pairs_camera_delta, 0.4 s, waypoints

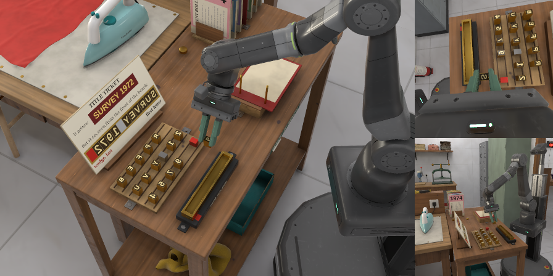R 0 3 1289, -22 90 38, -87 -36 35, 20. Base. Camera 1124, -1 -60 -80

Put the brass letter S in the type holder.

position x=+41 y=+30 z=-1 rotation rx=-0.7 ry=+1.1 rz=-0.7 grip=-8 | base forward=+0 left=+0 turn_left=+0.0
